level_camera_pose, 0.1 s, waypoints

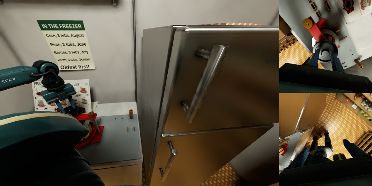R 288 71 22, -1 100 0, 77 1 -64, 110. L -368 333 357, 0 100 -1, 64 1 77, 36. Base. Head 34 34. Camera 587, 0 55 83, 100 0 0
R572518255499600500577501436110 L408583339500600499564501577036 B500500500 E500500

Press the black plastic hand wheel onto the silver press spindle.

R572518255499600501577501437110 L406577341500600500563500577036 B500500499 E495501
